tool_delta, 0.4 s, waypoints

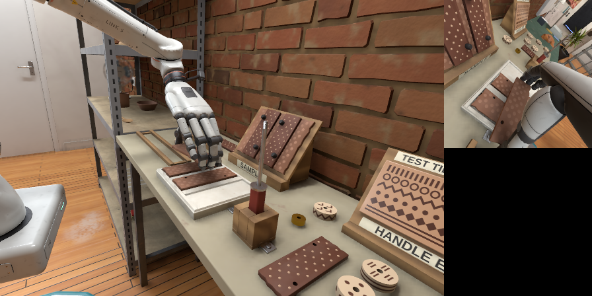R -65 245 643, -3 100 -1, 63 1 -77, 136, tips 21 -26 169, 30 159 170, 6 160 171, -17 157 169, -40 153 142. Base. Camera 324, 2 34 94, 100 -5 0

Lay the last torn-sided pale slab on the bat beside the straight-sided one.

R497518499499500466500t501509503i500494502m500498500r500499501l500500500 B500500500
